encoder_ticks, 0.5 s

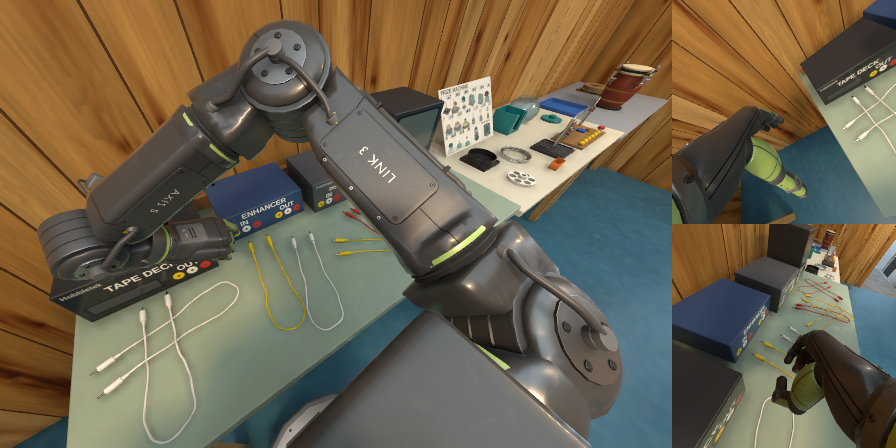R joints 117 -2 -120 92 -83 98 5, 484 -46 953, 40 -3 -92, -8 -100 0, 11, tips 17 29 106, 17 66 108, 6 43 74, -10 40 66, -22 39 59. L joints 101 85 -67 127 86 -89 42, 384 341 1076, 0 0 -100, -100 0 0, 96, tips 15 12 123, 21 -106 124, 4 -106 125, -13 -107 122, -28 -104 102. Torso joints 367. Base. Head -39 46. Camera 89 -47 1337, 54 -44 -72, -63 -77 1
3379,2027,679,3093,1100,3162,2110,11,17,29,106,17,66,108,6,43,74,-10,40,66,-22,39,59,3194,3011,1284,3496,3023,1038,2525,96,15,12,123,21,-106,124,4,-106,125,-13,-107,122,-28,-104,102,367,0,0,2048,1601,2569

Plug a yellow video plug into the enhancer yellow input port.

3384,2023,683,3102,1104,3166,2120,11,17,28,106,18,65,107,6,43,74,-10,41,66,-21,39,60,3197,3026,1288,3504,3030,1040,2521,96,15,12,123,21,-106,124,4,-106,125,-13,-107,122,-28,-104,102,367,47,-11,1979,1601,2569
